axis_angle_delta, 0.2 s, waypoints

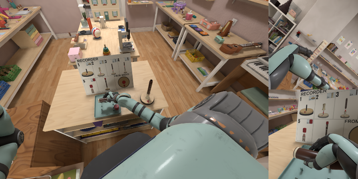R 498 -67 869, 28 71 -65, 93 -36 0, 23, tips 13 21 104, 18 57 105, 3 56 106. L 518 259 1464, 100 7 2, 7 -100 -6, 81, tips 13 10 103, 18 -89 104, 3 -89 105. Base. Head -33 52. Camera 67 -40 1498, 50 -33 -80, -54 -84 1

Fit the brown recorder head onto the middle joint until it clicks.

right position: -3.0 -2.8 5.0; rotation: -0.11 -0.28 0.95 0.6; gripper: 0.9; thumb: 0.2 2.4 -0.8; index: -0.1 -1.5 -0.5; middle: 0.1 -1.0 -0.4
left position: 0.0 -0.1 0.0; rotation: -0.44 -0.80 -0.42 0.1
base: 0.1 0.0 0.1
head: 0.4 -0.4
